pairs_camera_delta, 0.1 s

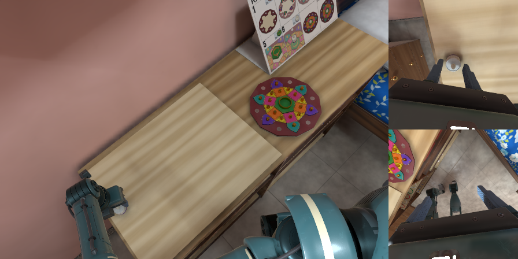R 592 -77 653, 11 44 89, 99 -10 -8, 110. L -244 244 809, 12 42 90, 92 -39 6, 47. Base. Camera 1668, -11 -44 -89

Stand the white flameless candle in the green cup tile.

R: position x=+0 y=+0 z=+0 | L: position x=+1 y=+4 z=+9 rotation rx=+0.1 ry=-0.1 rz=+0.0 | base forward=+0 left=+0 turn_left=+0.0
